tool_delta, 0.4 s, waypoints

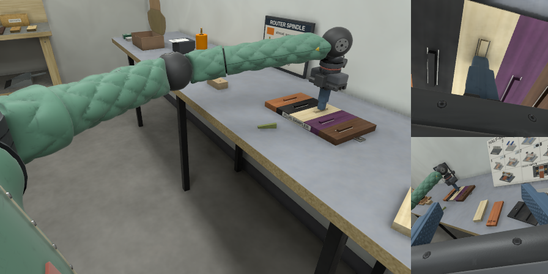R 401 132 -2, 38 7 92, 88 29 -39, 110. L 391 386 857, -1 100 0, 48 0 -88, 0. Base. Camera 1245, -1 51 86, 100 1 0

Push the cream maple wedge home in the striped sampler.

R501500499500500500500 L491484458500506500526 B500500500
